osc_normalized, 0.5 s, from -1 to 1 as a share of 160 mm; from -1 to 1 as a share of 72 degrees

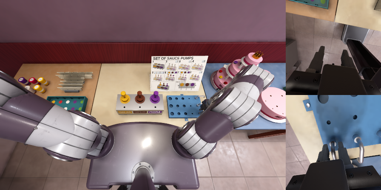R 299 -445 61, 0 0 -100, 100 0 0, 26. L 140 414 320, 0 -1 -100, 1 -100 1, 45. Base. Head 0 62. Camera 6 -1 881, 47 0 -88, 0 -100 0

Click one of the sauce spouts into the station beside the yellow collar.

[-0.005, 0.002, -0.019, 0.000, 0.000, 0.000, 1.00, 0.000, 0.000, 0.000, 0.000, 0.000, 0.000, 0.04, 0.000, 0.000, 0.000, 0.000, 0.000]
